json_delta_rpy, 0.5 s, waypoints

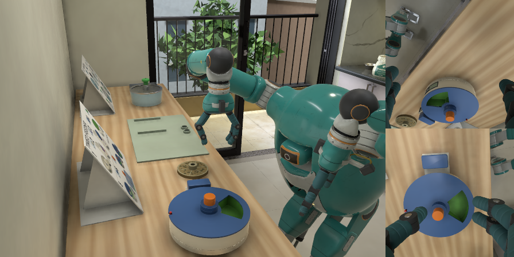R 461 -5 253, -1 -1 -100, -96 30 0, 59, tips 0 -38 145, 12 37 146, -12 37 146. L 383 308 223, 11 -20 -97, 89 46 1, 126, tips 0 75 145, 12 -74 147, -12 -74 147. Base. Camera 953 772 675, -43 -81 -39, -89 46 1

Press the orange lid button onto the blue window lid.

{"done": true}
